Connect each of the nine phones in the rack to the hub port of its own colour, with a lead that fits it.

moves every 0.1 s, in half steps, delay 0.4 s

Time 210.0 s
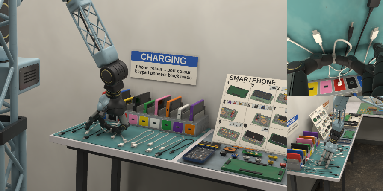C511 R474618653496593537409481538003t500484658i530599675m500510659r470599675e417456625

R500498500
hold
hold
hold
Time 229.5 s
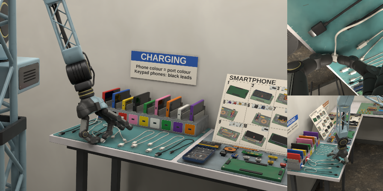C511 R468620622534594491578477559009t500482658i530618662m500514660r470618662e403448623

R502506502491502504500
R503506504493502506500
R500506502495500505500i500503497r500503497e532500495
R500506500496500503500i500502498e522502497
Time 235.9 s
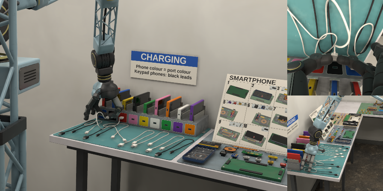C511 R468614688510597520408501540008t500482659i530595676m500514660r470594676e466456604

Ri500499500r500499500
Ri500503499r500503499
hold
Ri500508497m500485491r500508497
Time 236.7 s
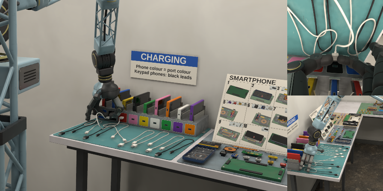C511 R468614689510597521408501540008t500483658i530594677m500514661r470593677e466456604

Ri500515488r500513490
Ri500509492r500509492
Rr500505496
hold
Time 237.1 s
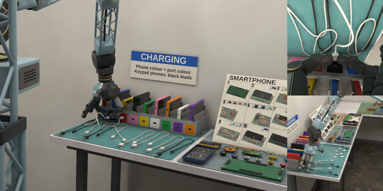C511 R468614689510597521408501540008t500483658i530617663m500514661r470616663e466456604

hold
R501500504502500500500
R502502510504498501500
R502502512506498501500
R504502509
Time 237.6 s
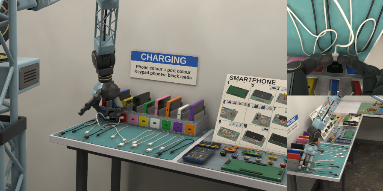C511 R468614689510597521408501540008t500483658i530626655m500514661r470626655e466456604

R499500506504500499500
hold
R500500500
hold
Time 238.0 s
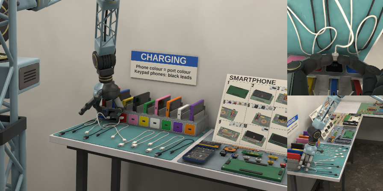C511 R469615690509597523408499539008t500483658i530626655m500514661r470626655e466456604

hold
hold
R500498502
R501496504
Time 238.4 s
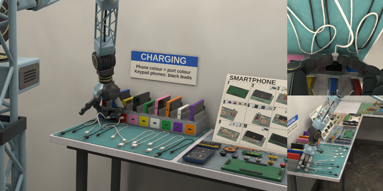C511 R469615691510596525408499539008t500483658i530626655m500514661r470626655e465456605

R501494504500500502500
R501494504
hold
hold
hold
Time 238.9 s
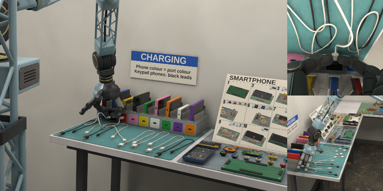C511 R469614692509596525408499539008t500483658i530626655m500514661r470626655e466456604

hold
R502498500502500498500
hold
R498500502502500498500
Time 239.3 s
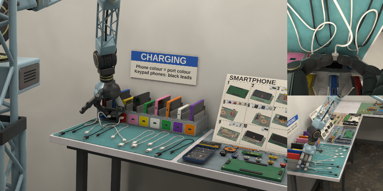C511 R469614692509596525408498539008t500483658i530626655m500514661r470626655e466456604

R501502504
R501502504
R502502502
R502500502
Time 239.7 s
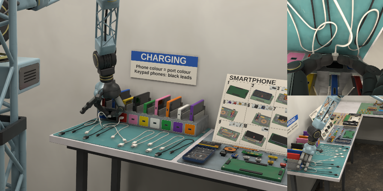C511 R470613692510596526408499539008t500483658i530626655m500514661r470626655e464456605

R503500504
hold
hold
hold
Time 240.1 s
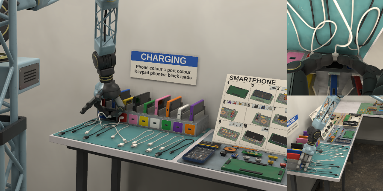C511 R470614693510596526408499539008t500483658i530626655m500514661r470626655e464456605

R500498502
R500498500500500502500
hold
R500498498501500504500
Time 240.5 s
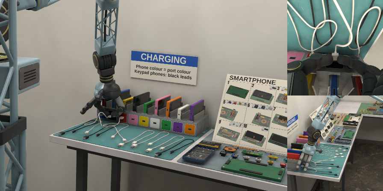C511 R470614693510596526408499539008t500483658i530626655m500515661r470626655e464456605

hold
R500500500502500502500
hold
hold
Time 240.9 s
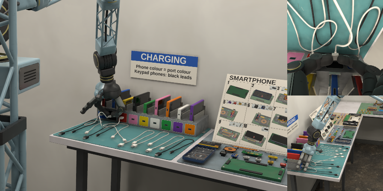C511 R470614693509596526408498539008t500483658i530626655m500514661r470626655e465457604

R500500502
hold
R501498504
hold
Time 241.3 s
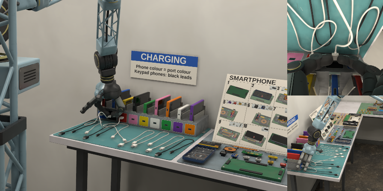C511 R470614693508596527408497539008t500483658i530626655m500515661r470626655e467457604

hold
hold
hold
R496500489500500498500
R488498474497500496500
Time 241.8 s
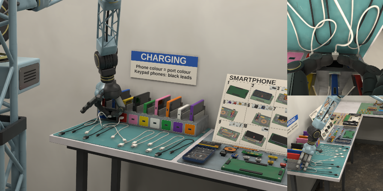C511 R470614694508596527408497539008t500483657i530626655m500515662r470626655e467457604

R477498458499500496500
R475498448501502494500
R475500448e426458520
R476500454501500496500e434466516
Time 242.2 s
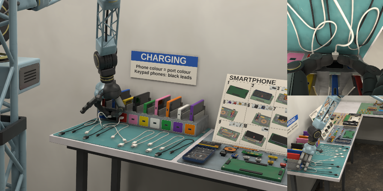C511 R470614692509596527408497539008t500483657i530626655m500515662r470626655e466456604

R483504457e419472523
R484502463499502496500e408478530
R483502469e406486530
R488502470
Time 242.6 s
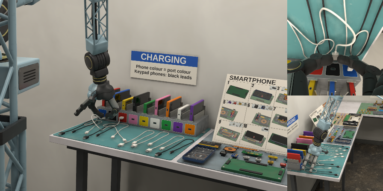C511 R464613680512595528408500540008t500483657i530626655m500515662r470626655e449446608

R489504468499502496500
R487508460e398506528
R482512455499502494500e403512525
R489512457499504494500e421514521
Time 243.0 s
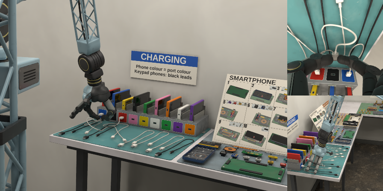C511 R461614673514595528409501541008t500483657i530626655m500515662r470626655e430442614

R493508469499504496500e440512515
R494506483e465508509
Re486504503
hold
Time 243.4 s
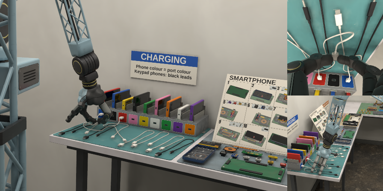C511 R458616664517595527410504543008t500483657i530626655m500515662r470626655e410444620

hold
R501502504498500498500
R502506508
R502508510
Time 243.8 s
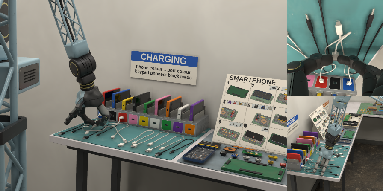C511 R457616662518595527410505544008t500483657i530626655m500515662r470626655e406445621

R501510512500500498500
R500510510
R502510508
R503508504
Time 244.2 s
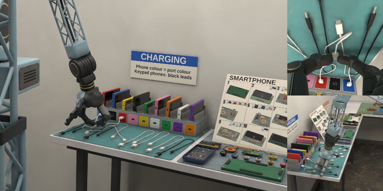C511 R458617663519595526410506544008t500483657i530626655m500515662r470626655e407446621

R500508502
R498506500
hold
R500504500
